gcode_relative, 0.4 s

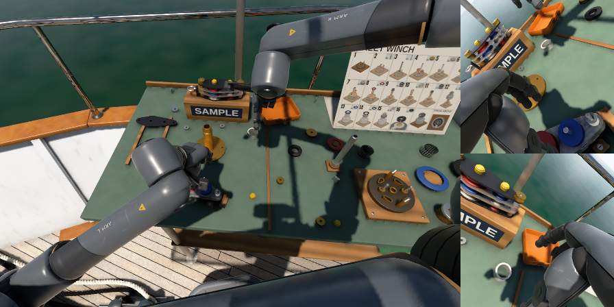R 581 -187 164, 0 0 -100, 91 -42 0, 71, tips 17 -13 122, 29 105 124, 6 44 75, -13 40 67. L 437 21 97, 0 2 -100, -87 49 1, 68, tips 16 -4 124, 27 -88 125, 6 -89 125, -13 -40 66. Base. Head -10 54. Camera 122 -13 608, 58 -10 -81, -17 -99 0

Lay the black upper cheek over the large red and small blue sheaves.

T2 G91 G1 X80.3 Y41.6 Z8.3 A0.0 B0.1 C3.9 S68.5
